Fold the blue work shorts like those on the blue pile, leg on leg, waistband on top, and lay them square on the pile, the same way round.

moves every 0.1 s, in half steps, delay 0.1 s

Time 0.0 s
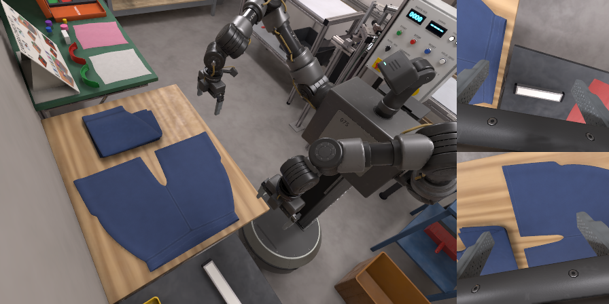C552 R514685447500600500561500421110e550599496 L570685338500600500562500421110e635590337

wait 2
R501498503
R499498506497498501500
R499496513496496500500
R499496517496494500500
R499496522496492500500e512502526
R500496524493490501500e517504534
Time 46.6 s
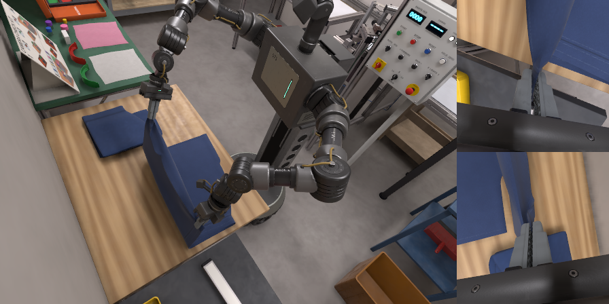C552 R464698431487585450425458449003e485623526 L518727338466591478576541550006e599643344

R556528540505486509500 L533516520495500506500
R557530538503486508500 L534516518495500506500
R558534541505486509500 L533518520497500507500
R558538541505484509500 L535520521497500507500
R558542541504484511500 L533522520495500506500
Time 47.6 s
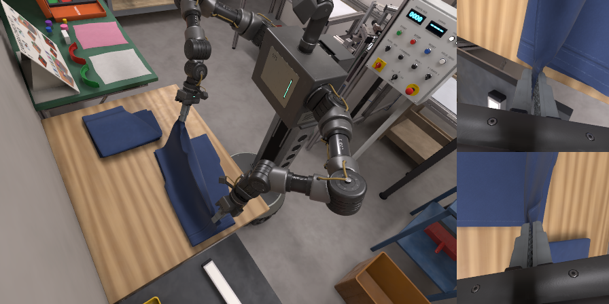C552 R494718449485586451449450430003e482626533 L534738349454584471571554545006e614651340

R547550535504486511500 L526526515495500506500
R545550532504486511500 L525526514497500507500
R541548530505486509500 L523524513497500507500
R540548528505488509500 L523524513495500506500
R536546526505488509500 L521524512495500506500e516518499
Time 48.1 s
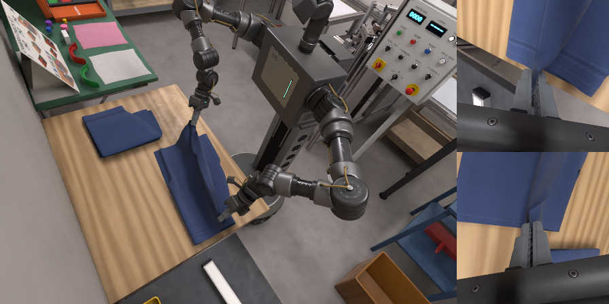C552 R503729456484586451460449424003e481634529 L539743352450581468568559543006e619657339

R531544523503488508500 L517524510495500506500
R527540522504488506500 L515522509497500505500
R524538520504490506500 L514520509497500505500
R521534516502494505500e501528478 L513516506
R518530513e501524483 L511516505
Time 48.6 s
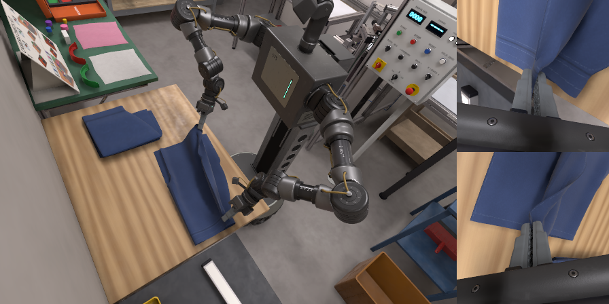C552 R511740461483585451471448419003e480643524 L544749355446577466565564541006e623662339

R516526512502498501500 L507512503
R509516509 L505508503
L504502502497500501500
hold
hold
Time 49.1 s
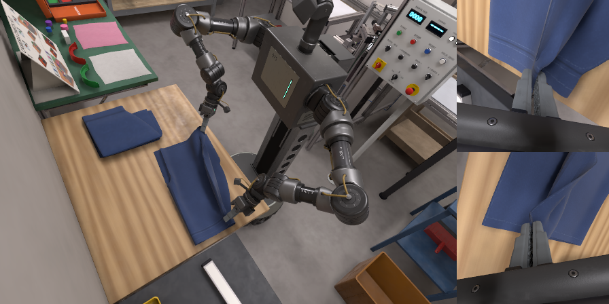C552 R513744462483586451472448419003e480646523 L545751356446577466565564541006e624664339

hold
L499500497
hold
hold
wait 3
R489488495 L495490496
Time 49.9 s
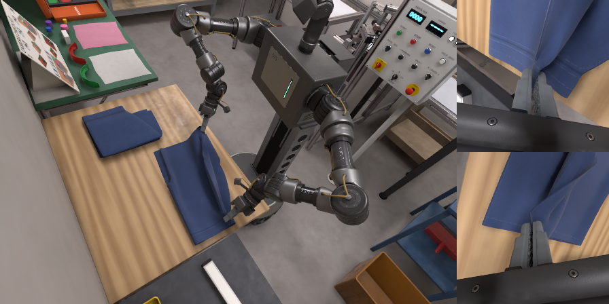C552 R513744462484586451472448419003e480646523 L545751355446577466565564541006e624664339

R477476487 L490482493
R468466483 L485476491
R465462481 L484478488
R462460478 L482476487
R459458474 L480474486
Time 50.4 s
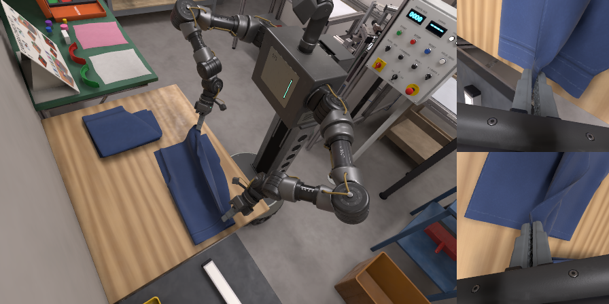C552 R505735457484586451472448419003e480639527 L541746353446576466565564541006e622661339

R455456473e507458512 L478472485
R452452471e507460512 L476472485
R450452470e507464512 L476474485
R450452470 L475474484
R449452467 L475474484
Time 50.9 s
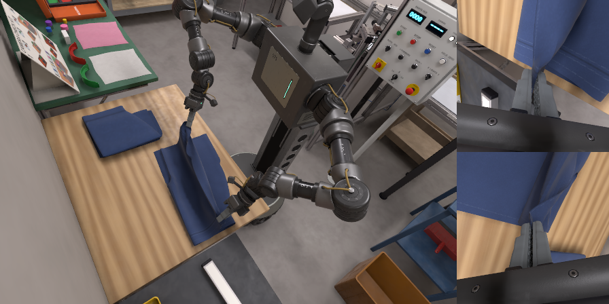C552 R494724450484586451472449419003e482630531 L535740349446576466565564541006e619656339

R445452466 L473474483
R444450465 L472476480
R444452465 L470478479
R444454465 L472480480
R444454465 L469480481
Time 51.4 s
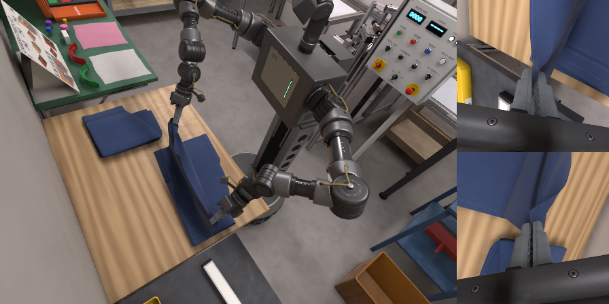C552 R478711440484586451472449419003e483625530 L527734344446577465565564541006e616653339

R445454466 L469482481
R445456466 L470482479
R445460466 L472484480
R447462466 L472484480
R450464470 L473486483
